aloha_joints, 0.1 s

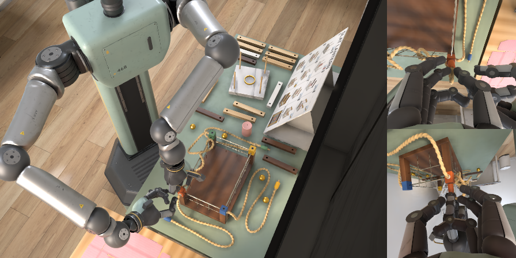R joints 96 49 -123 86 -21 60 -40, 530 -144 166, -25 85 -46, -97 -26 4, 23, tips 0 -21 145, 23 24 147, 0 20 147, -23 -21 97. L joints 109 -6 -112 80 -69 22 -63, 514 -92 164, 0 -1 -100, 51 -86 0, 3, tips 0 13 146, 23 -20 147, 0 -8 147, -23 22 98. Torso joints 719. Base. Camera 1058 -305 1442, -46 25 -85, 55 83 -6
[1.894, -0.113, -1.958, 1.391, -1.199, 0.389, -1.095, 0.02, 0.000, 0.013, 0.146, 0.023, -0.020, 0.147, 0.000, -0.008, 0.147, -0.023, 0.022, 0.098, 1.679, 0.862, -2.153, 1.510, -0.364, 1.053, -0.705, 0.18, 0.000, -0.021, 0.145, 0.023, 0.024, 0.147, 0.000, 0.020, 0.147, -0.023, -0.021, 0.097, 0.719, 0.000, 0.000, 0.000]

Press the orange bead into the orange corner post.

[1.894, -0.114, -1.959, 1.389, -1.198, 0.389, -1.096, 0.00, 0.000, 0.009, 0.145, 0.023, -0.020, 0.147, 0.000, 0.011, 0.137, -0.023, 0.022, 0.098, 1.679, 0.862, -2.153, 1.509, -0.364, 1.053, -0.706, 0.19, 0.000, -0.021, 0.145, 0.023, 0.025, 0.147, 0.000, 0.019, 0.146, -0.023, -0.021, 0.098, 0.719, 0.000, 0.000, 0.000]
